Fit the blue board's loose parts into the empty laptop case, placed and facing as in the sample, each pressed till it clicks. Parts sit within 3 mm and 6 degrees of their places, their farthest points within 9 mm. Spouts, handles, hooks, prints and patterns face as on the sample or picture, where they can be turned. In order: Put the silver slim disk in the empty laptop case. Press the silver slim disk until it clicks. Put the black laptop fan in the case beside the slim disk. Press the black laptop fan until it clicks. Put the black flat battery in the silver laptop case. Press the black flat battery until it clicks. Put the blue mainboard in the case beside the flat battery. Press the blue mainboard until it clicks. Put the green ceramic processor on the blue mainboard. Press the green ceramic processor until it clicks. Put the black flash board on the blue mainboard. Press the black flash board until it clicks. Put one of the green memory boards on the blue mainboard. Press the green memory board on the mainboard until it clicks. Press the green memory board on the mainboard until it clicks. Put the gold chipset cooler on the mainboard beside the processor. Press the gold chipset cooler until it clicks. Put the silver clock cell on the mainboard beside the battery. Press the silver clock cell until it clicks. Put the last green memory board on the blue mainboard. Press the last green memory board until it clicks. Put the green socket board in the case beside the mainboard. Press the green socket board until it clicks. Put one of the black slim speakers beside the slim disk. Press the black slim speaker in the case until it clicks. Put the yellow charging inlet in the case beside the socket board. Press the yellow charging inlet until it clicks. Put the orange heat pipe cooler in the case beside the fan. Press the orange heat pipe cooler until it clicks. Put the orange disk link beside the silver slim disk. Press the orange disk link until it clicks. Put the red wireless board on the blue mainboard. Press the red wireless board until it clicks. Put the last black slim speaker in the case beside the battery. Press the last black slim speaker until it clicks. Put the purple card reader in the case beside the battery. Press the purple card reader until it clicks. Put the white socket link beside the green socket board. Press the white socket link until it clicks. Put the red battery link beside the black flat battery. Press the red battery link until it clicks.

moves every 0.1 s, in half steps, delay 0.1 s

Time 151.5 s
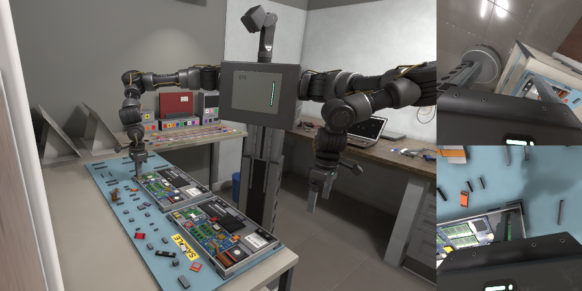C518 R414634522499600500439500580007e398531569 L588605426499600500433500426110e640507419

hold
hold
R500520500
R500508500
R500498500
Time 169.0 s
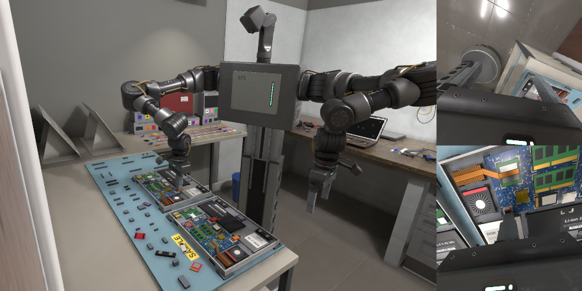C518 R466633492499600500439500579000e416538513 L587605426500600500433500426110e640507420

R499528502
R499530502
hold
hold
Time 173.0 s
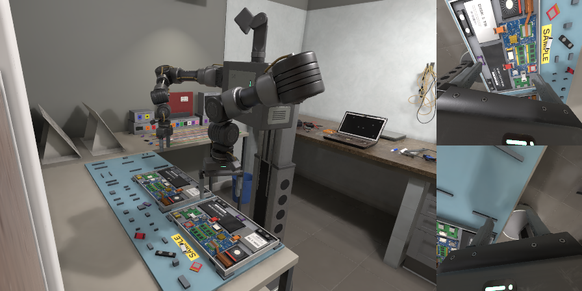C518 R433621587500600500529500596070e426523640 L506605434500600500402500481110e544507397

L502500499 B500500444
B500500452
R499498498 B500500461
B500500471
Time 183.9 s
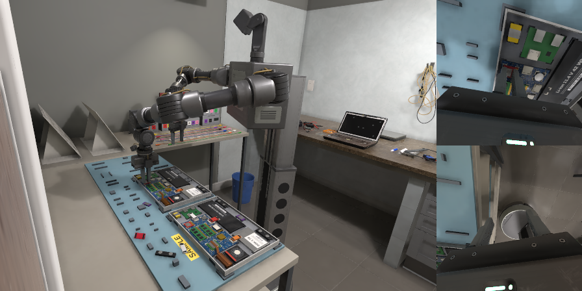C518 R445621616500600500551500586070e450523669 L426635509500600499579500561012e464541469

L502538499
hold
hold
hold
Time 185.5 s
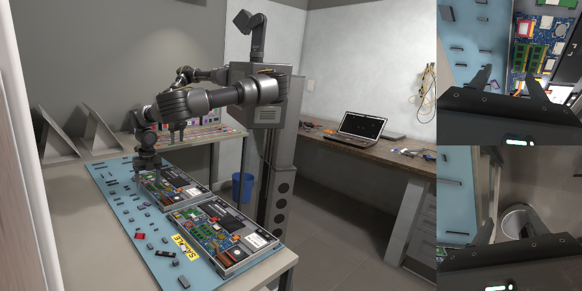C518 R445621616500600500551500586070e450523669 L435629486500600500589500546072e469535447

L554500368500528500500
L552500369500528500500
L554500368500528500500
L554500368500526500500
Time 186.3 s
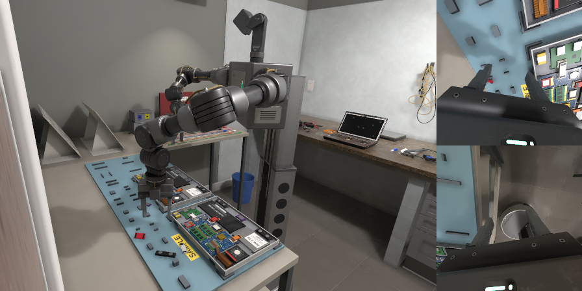C518 R445621616500600500551500586070e451523669 L457629433500600500600500509072e500529409

L551500372498526501500
L550500382500524500500
L538506407499520498500
L525512437500514500500
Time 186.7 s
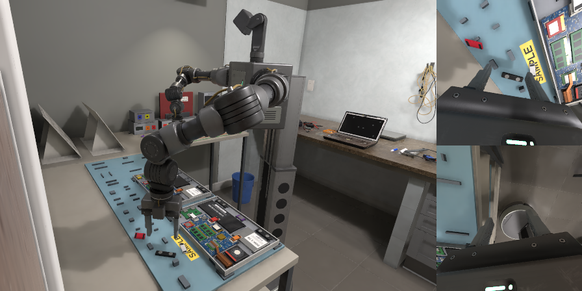C518 R445621616500600500551500586070e450523669 L467629408500600500600500492072e516526399

L512514468498508501500
L507514487
L501508497
hold
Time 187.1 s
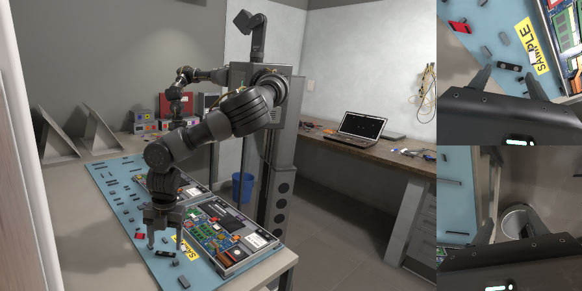C518 R445621616500600500551500586070e450523669 L469632402500600500599500487072e520527398

hold
hold
L501504502
L501512502
L502524499
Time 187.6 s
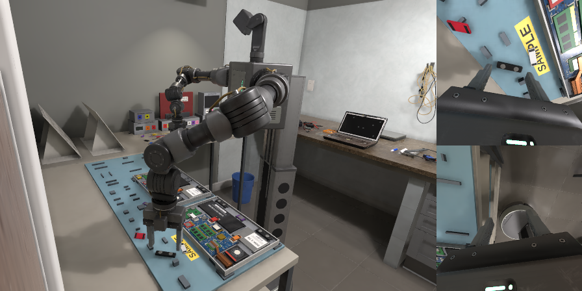C518 R445621616500600500551500586070e450523669 L469632402500600500599500487072e520528398

L502532499
L500528500
L500520500
Le490498503
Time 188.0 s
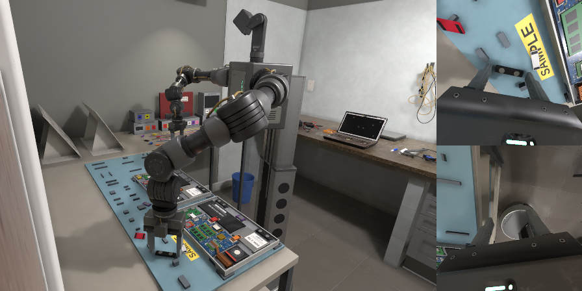C518 R445621616500600500551500586070e450523669 L469638402500600500599500487072e519531399

hold
L500498500500500500500
L501500502500500500481
L500500500
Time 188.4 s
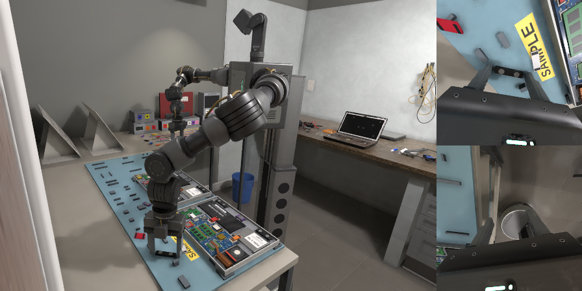C518 R445621616500600500551500586070e450523669 L470639402500600500599500487072e518530399

hold
hold
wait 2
L500492500500500500490
L500482500
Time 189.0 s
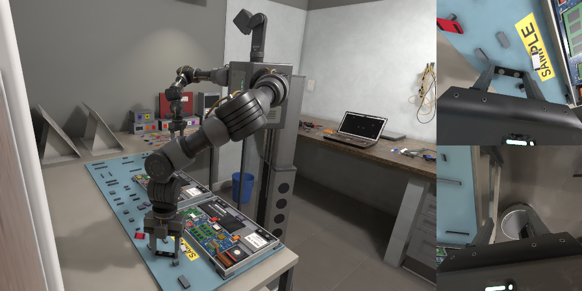C518 R445621616500600500551500586070e450523669 L470639402500600500599500487061e518530399

L500464504
L500450513502502499500
L496454539502506499500
L493466567500510500500
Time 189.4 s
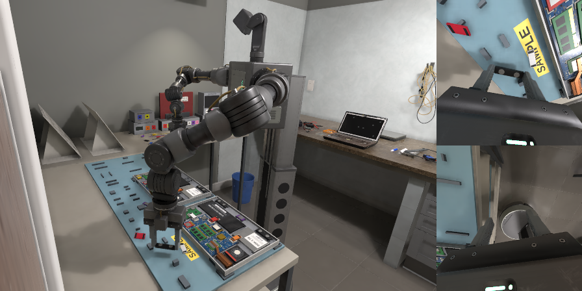C518 R445621616500600500551500586070e450523669 L469631404500600500599500486061e519527398

L489484601499516498500
L485494628500520500500
L485500640500522500500e432506534
L485500645500524500500e423502542
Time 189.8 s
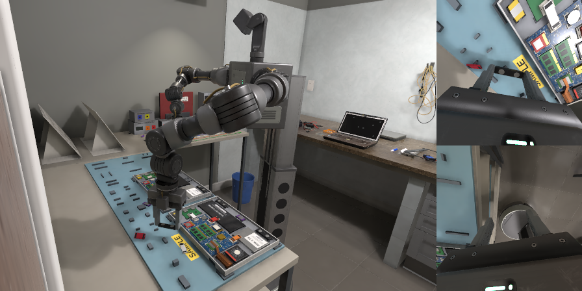C518 R445621616500600500551500586070e450523669 L467628425500600500597500475061e514526400

L486500646502524499500
L486500646502522499500
L483498646502522499500
L486500646500522500500
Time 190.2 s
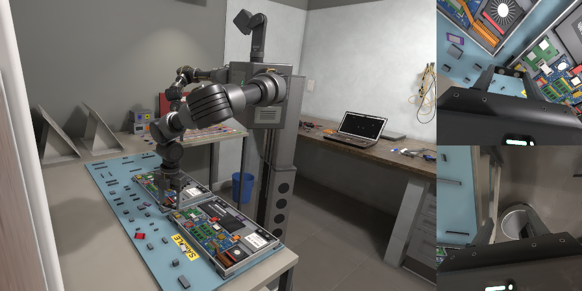C518 R445621616500600500551500586070e450523669 L464628454500600500592500460061e498527410

L485500645500524500500e407510596
L487500644500522500500e410510608
L485500645500522500500e417508615
L486500646502522499500
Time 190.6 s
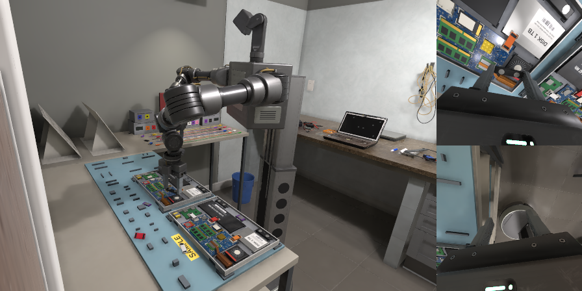C518 R445621616500600500551500586070e450523669 L461628483500600500584500446061e479530429

L487500644502524499500
L486500646500524500500
L485500645501524502500
L485500645501522502500e466506639
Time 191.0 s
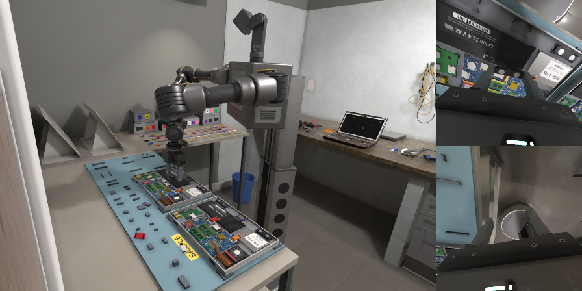C518 R445621616500600500551500586070e450523669 L458628512500600500574499433061e466533455

L487500639500522500500e477500633
L486500630500520500500e486500630
L490506603501516502500
L493514572501510502500
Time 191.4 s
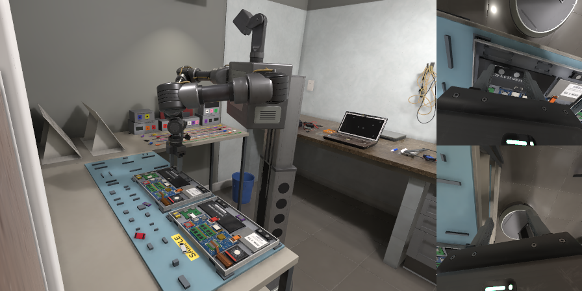C518 R445621616500600500551500586070e450523669 L455628539500600500564499423061e461534482

L498520533
L497518511502502499500
L498510501
hold
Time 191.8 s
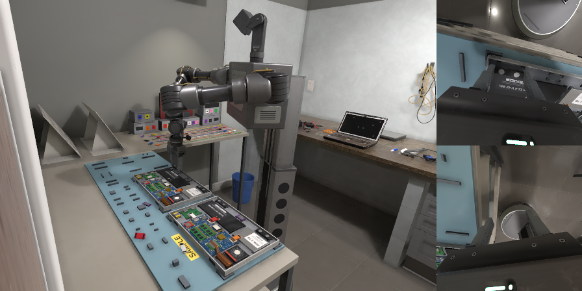C518 R445621616500600500551500586070e450523669 L455632546500600500561500421061e461536492

hold
L502500499
hold
L501502497
L503504496
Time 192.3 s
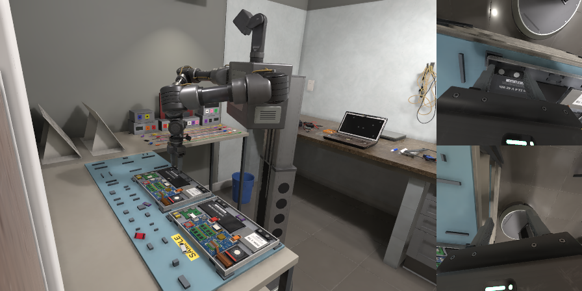C518 R445621616500600500551500586070e450523669 L455632546500600500561500421061e461537492

L504508498499500503500
L504514500
L503516501
L502512499
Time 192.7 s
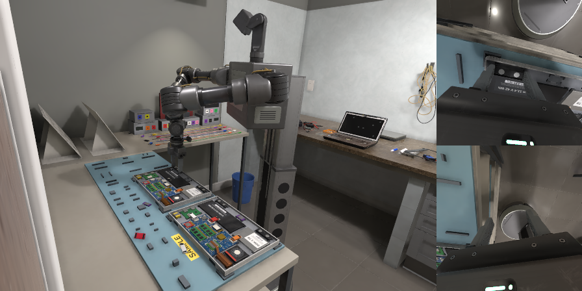C518 R445621616500600500551500586070e450523669 L455634546499600500561500421061e462538492

L499506498500500500510
L499504498500500500504
L500498500
L500490500
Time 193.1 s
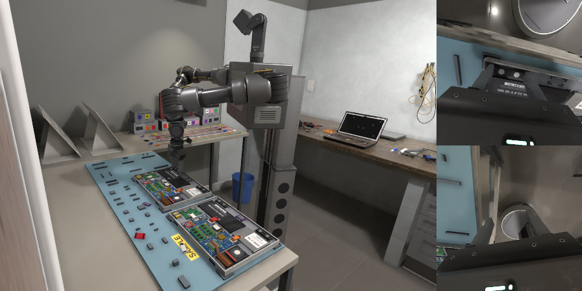C518 R445621616500600500551500586070e450523669 L455635545499600500561500421070e462539492

L500486500
hold
hold
hold
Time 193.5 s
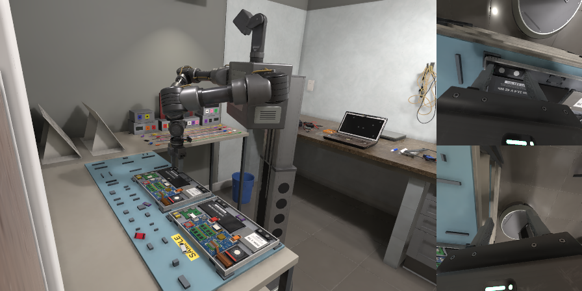C518 R445621616500600500551500586070e450523669 L455634546499600500561500421065e462538492

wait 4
L502500499
hold
L502500499
hold
hold
L502500499500500500481
hold
hold
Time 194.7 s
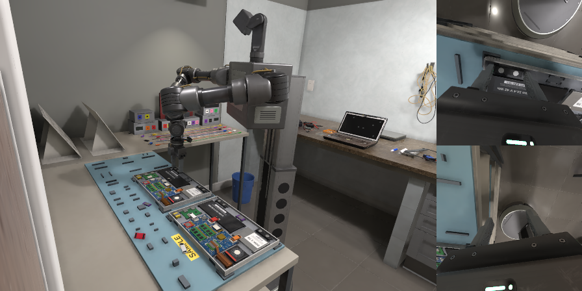C518 R445621616500600500551500586070e450523669 L456634545499600500561500421058e462538491

L500500500
hold
L498502501
L498508501
L498514501
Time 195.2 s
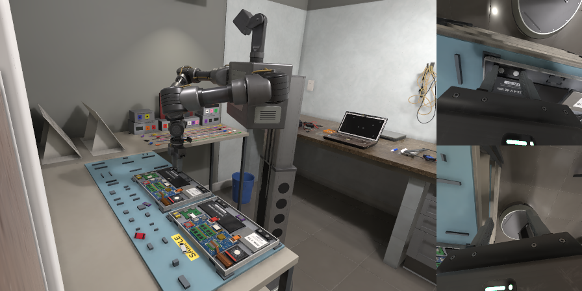C518 R445621616500600500551500586070e450523669 L455634545499600500561500421046e462538491

L500520500
L500528500
L500530500
hold
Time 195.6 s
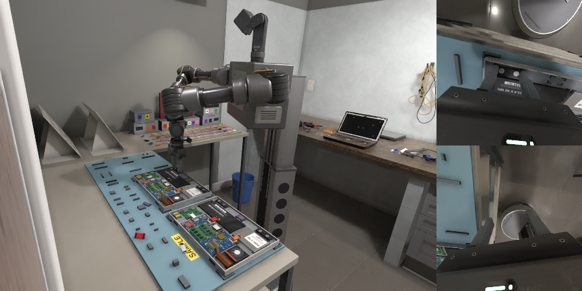C518 R445620616500600500551500586070e450523669 L455635546499600500561500421046e462539492

hold
L500518500
L500508500
L500498500
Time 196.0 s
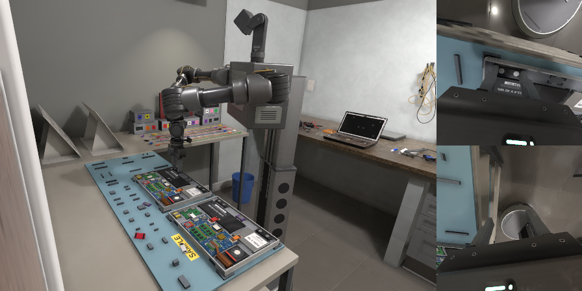C518 R445621616500600500551500586070e450523669 L455635546499600499561500421046e462539492

L501490497500500500500
L500476491
L497466477500496500500
L487474446500490500500
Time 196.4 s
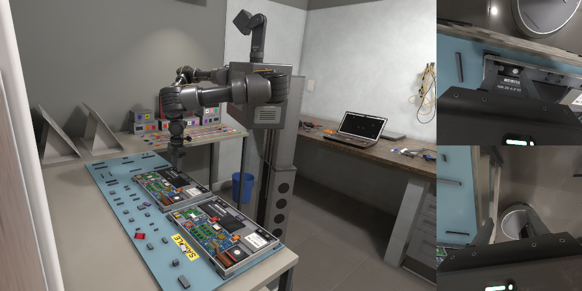C518 R445621616500600500551500586070e450523669 L455632544500600499561500421046e461537491

L477488412500486500500
L469498380500482500500e505486392
L467500363502478499500e514486379
L468500358502476499500e522486377
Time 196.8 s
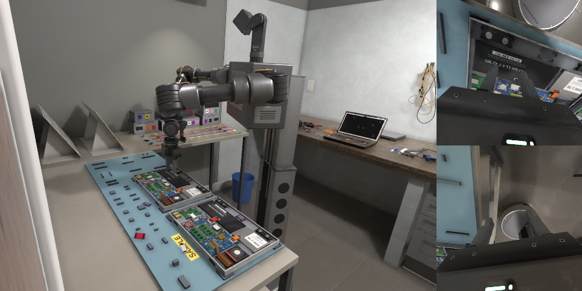C518 R445621616500600500551500586070e451523669 L450629526500600499569500428046e461534476

L468500353500476500500e530490379
L468500356500476500500e535488388
L465498355500476500500e540488397
L467500359500478500500e540488410
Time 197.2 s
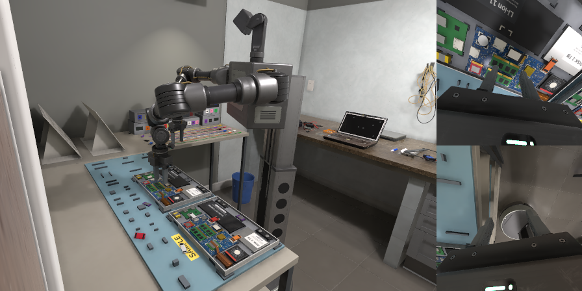C518 R445621616500600500551500586070e450523669 L444629497500600500580500440046e467531452

L470500369500478500500
L475506395500482500500
L481510424498488501500
L491514462498494501500
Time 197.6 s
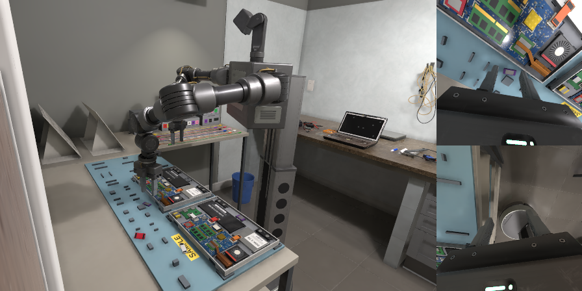C518 R445621615500600500551500586070e450523669 L438630473500600500588500452046e475530436

L496514484
hold
L500504500500500500500
hold
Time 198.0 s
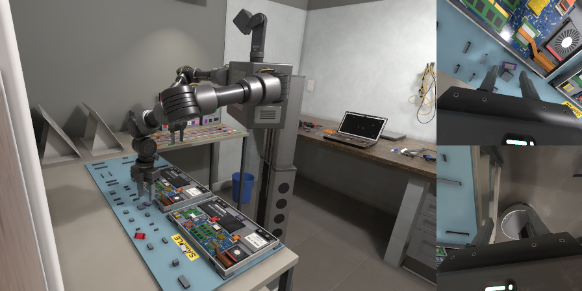C518 R445621616500600500551500586070e450523669 L437632469500600500589500454046e476531434

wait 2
L501504502
L501512502
L501526502
L500534500
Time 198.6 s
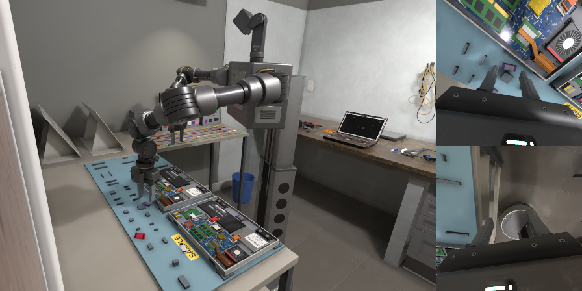C518 R445621616500600500551500586070e450523669 L437634470500600500589500454046e476532435

L500530500
L502520499
hold
hold
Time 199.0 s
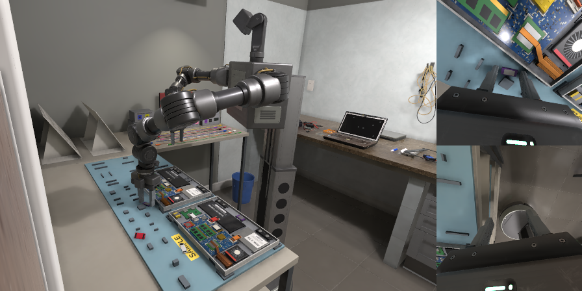C518 R445621616500600500551500586070e450523669 L437639470500600500589500454046e476536436

hold
L500500500500500500479
hold
hold
hold
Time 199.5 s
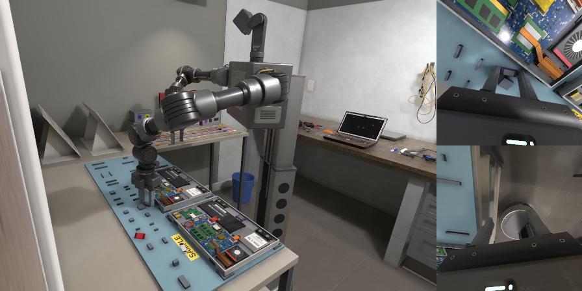C518 R445621616500600500551500586070e450523669 L437639470500600500589500454033e476536436

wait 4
L500492500
L501480502
L503460505
L509448513500502500500
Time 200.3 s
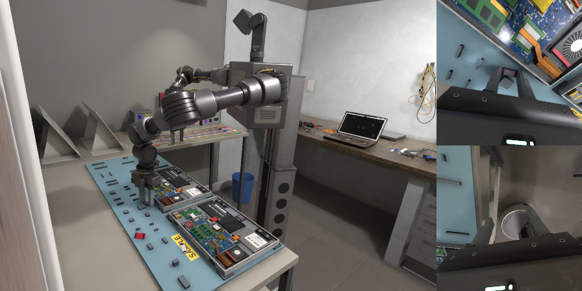C518 R445621616500600500551500586070e450523669 L437637470500600500589500453033e476535435

L525454539500510500500e494466501
L546472568499516498500
L565488599499524498500
L577496617500528500500
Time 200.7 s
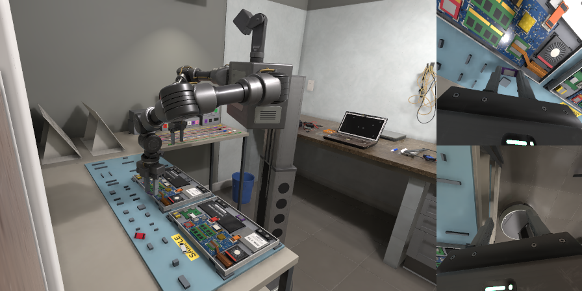C518 R445621616500600500551500586070e450523669 L442629477500600500586500448033e475529436

L585500627502530499500
L586500629502530499500
L584500625501530497500e461514601
L581500620499528498500
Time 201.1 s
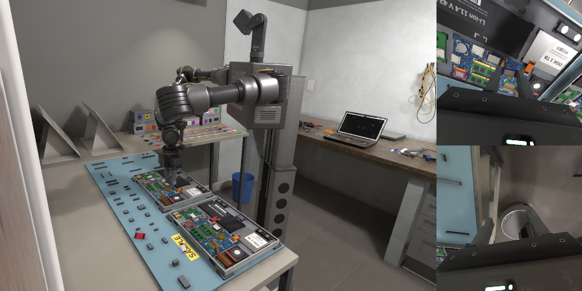C518 R445621616500600500551500586070e450523669 L458629501500600500574500433033e469532448

L566508596500522500500
L547516570500516500500
L524520535
L508518511502504499500
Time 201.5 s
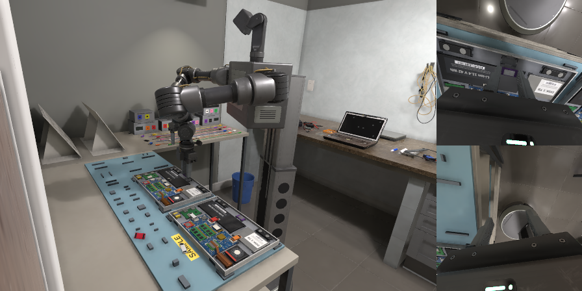C518 R445621616500600500551500586070e450523669 L472630521500600499562500422033e463536467

L503512501
L502504499500500500500
L500500500
L500500500
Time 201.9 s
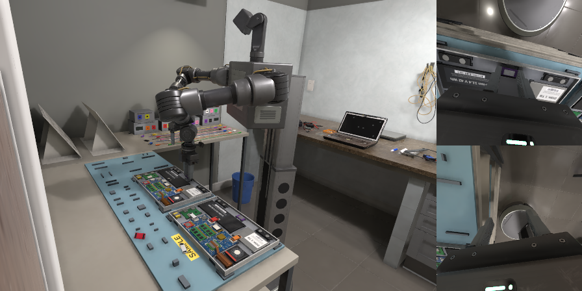C518 R445621615500600500551500586070e450523669 L473633523500600500561500420033e463539469

hold
L499502498
L499504498499500503500
L499508498
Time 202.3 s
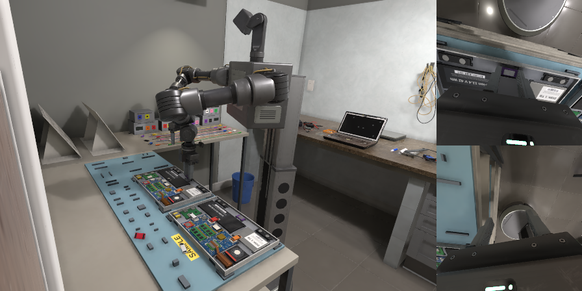C518 R445621616500600500551500586070e450523669 L473633523500600500561500421033e463539469

L500514500
L500516500
L500512500
L500506500500500500510
